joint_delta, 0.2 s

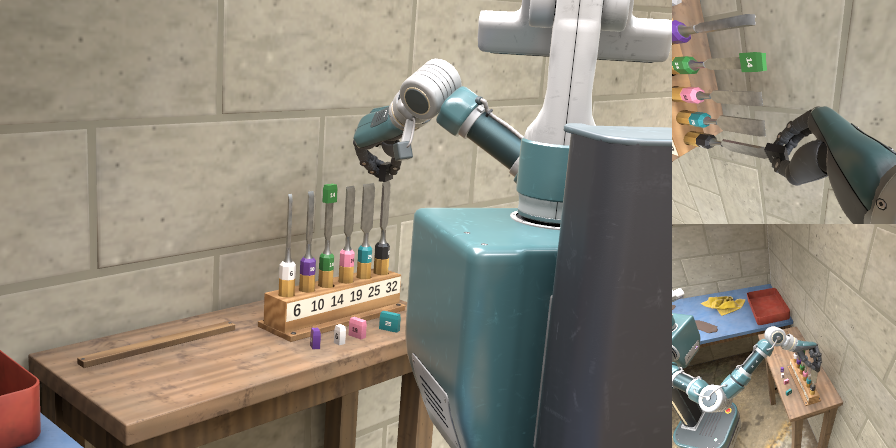R joints 85 19 -55 77 43 -75 -23, 739 -38 249, 58 -40 -71, 58 82 1, 8, tips 15 34 124, 24 56 125, 6 57 125, -10 42 56, -22 42 51. Torso joints 554. Base. Camera -673 382 502, 94 -23 -24, -22 -97 5

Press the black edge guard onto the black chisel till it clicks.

R494504496506498506504492t501511497i499494498m499495498r500500500l500500500 B500500500
